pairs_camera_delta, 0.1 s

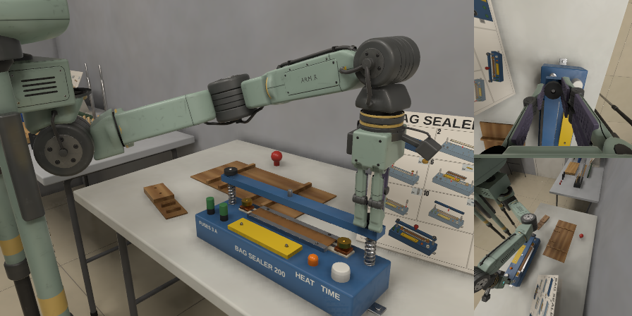R 226 92 628, 4 94 33, -66 28 -70, 29. Base. Camera 462, -4 -94 -33

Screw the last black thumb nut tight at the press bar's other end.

position x=+0 y=+0 z=+1 grip=+15 | base forward=+0 left=+0 turn_left=+0.0
